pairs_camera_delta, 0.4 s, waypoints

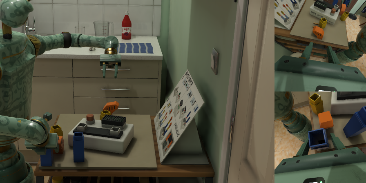R -345 220 1478, -4 43 90, 100 1 3, 67. L -141 -82 2001, 0 86 -51, -100 -2 -2, 48. Base. Camera 794, 2 -94 -35

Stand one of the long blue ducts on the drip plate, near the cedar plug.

R: position x=+0 y=+0 z=+0 rotation rx=+0.0 ry=+0.0 rz=+0.1 grip=-37 | L: position x=+0 y=+0 z=+0 | base forward=+0 left=+0 turn_left=+0.0
